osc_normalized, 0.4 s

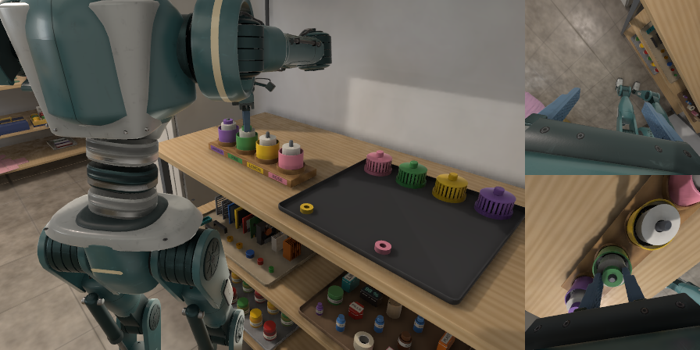R 528 -132 117, 0 0 -100, -96 -29 0, 34. L 302 284 257, 0 0 -100, 0 -100 0, 110. Base. Camera -576 -379 502, 88 16 -45, 16 -99 -2

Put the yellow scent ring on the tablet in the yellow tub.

[-0.002, -0.002, 0.019, 0.000, 0.000, 0.000, 0.12, 0.000, 0.000, 0.000, 0.000, 0.000, 0.000, -1.00, 0.000, 0.000, 0.000]
